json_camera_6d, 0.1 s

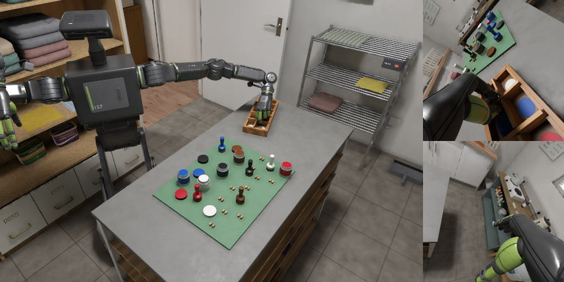R -597 -21 879, 0 78 62, 34 58 -74, 96, tips 15 -12 123, 21 106 124, 4 106 125, -13 107 122, -28 104 102. L 262 -106 1529, 10 86 50, 45 -48 75, 0, tips 15 -39 124, 22 -54 125, 6 -52 124, -10 -43 56, -22 -42 51. Base. Camera 908, 0 -78 -62
{"right": {"position": [-0.597, -0.021, 0.879], "rotation": [0.942, -0.210, 0.262, 0.336, 0.584, -0.739], "gripper": 0.096, "thumb": [0.015, -0.012, 0.123], "index": [0.021, 0.106, 0.124], "middle": [0.004, 0.106, 0.125], "ring": [-0.013, 0.107, 0.122], "little": [-0.028, 0.104, 0.102]}, "left": {"position": [0.262, -0.106, 1.529], "rotation": [-0.889, -0.149, 0.433, 0.447, -0.482, 0.753], "gripper": 0.000, "thumb": [0.015, -0.039, 0.124], "index": [0.022, -0.054, 0.125], "middle": [0.006, -0.052, 0.124], "ring": [-0.010, -0.043, 0.056], "little": [-0.022, -0.042, 0.051]}, "base": [0.000, 0.000, 0.000]}

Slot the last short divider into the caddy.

{"right": {"position": [-0.595, -0.022, 0.879], "rotation": [0.942, -0.209, 0.263, 0.336, 0.585, -0.738], "gripper": 0.096, "thumb": [0.015, -0.012, 0.123], "index": [0.021, 0.106, 0.124], "middle": [0.004, 0.106, 0.125], "ring": [-0.013, 0.107, 0.122], "little": [-0.028, 0.104, 0.102]}, "left": {"position": [0.262, -0.105, 1.530], "rotation": [-0.890, -0.152, 0.431, 0.447, -0.485, 0.752], "gripper": 0.000, "thumb": [0.017, -0.062, 0.114], "index": [0.020, -0.041, 0.120], "middle": [0.005, -0.041, 0.119], "ring": [-0.010, -0.043, 0.056], "little": [-0.022, -0.042, 0.051]}, "base": [0.000, 0.000, 0.000]}
